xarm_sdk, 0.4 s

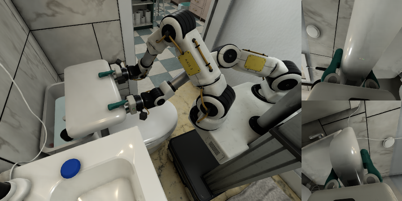R 210 528 342, -1 100 -1, -1 1 100, 42. L 410 530 343, 2 100 -2, 1 -2 -100, 42. Camera -131 523 783, 59 -27 -77, -39 -92 3
right.set_servo_cartesian([210.1, 527.5, 341.7, 90.8, 0.6, -179.2])
right.set_gripper_position(497)
left.set_servo_cartesian([409.7, 530.4, 343.2, -91.0, -0.8, -0.9])
left.set_gripper_position(499)

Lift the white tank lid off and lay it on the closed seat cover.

right.set_servo_cartesian([222.7, 491.0, 344.3, 89.5, 0.9, -178.4])
right.set_gripper_position(385)
left.set_servo_cartesian([421.7, 498.3, 347.5, -89.3, -1.0, 0.6])
left.set_gripper_position(395)
